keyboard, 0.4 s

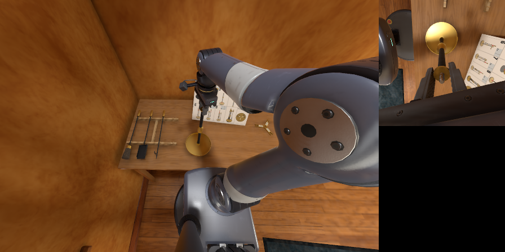R 62 440 370, 0 100 0, -35 0 94, 27. Base. Head 0 57. Camera 835, 0 84 54, 100 0 0

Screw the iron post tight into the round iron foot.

> w1 e51 x10
